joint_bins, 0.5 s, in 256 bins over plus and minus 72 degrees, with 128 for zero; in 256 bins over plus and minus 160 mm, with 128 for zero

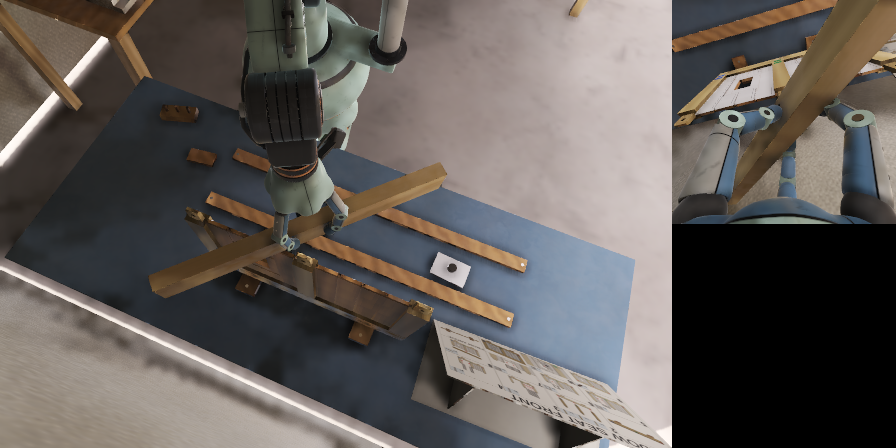R joints -28 15 97 -1 57 -19, 443 237 416, 8 8 -99, 68 72 11, 42, tips 0 -11 145, 28 26 147, -28 26 147. Torso joints 301. Base. Camera 670 363 1026, -36 -12 -92, -38 93 3

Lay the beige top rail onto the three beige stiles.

125 133 122 119 129 195 48 128 128 128 128 128 128 128 128 128 128 128 128 128
